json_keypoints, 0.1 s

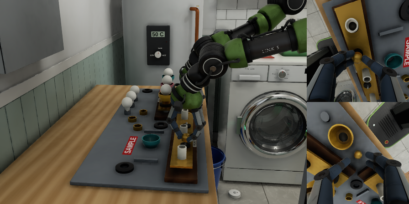R 381 -161 63, 0 0 -100, -79 62 0, 36, tips 0 -27 145, 12 26 147, -12 26 146. L 387 164 88, 0 0 -100, 94 -35 0, 15, tips 0 17 145, 12 -16 146, -12 -15 146. Base. Camera 373 971 470, 12 -94 -33, -99 -13 -1
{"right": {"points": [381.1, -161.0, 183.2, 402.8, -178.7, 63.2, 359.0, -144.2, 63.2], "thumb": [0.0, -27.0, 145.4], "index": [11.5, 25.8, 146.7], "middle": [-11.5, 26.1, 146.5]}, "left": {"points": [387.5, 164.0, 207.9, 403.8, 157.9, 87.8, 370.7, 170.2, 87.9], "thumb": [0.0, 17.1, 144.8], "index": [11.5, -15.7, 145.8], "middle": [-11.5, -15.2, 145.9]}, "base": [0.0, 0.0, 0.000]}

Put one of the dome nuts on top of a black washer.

{"right": {"points": [381.2, -161.0, 183.2, 403.0, -178.8, 63.2, 359.1, -144.2, 63.2], "thumb": [0.0, -27.0, 145.3], "index": [11.5, 25.9, 146.6], "middle": [-11.5, 26.2, 146.4]}, "left": {"points": [387.6, 164.0, 198.3, 396.9, 160.3, 78.3, 377.4, 167.5, 78.4], "thumb": [0.0, 8.0, 141.7], "index": [11.5, -6.3, 142.3], "middle": [-11.5, -8.5, 143.9]}, "base": [-0.1, -0.1, 0.000]}
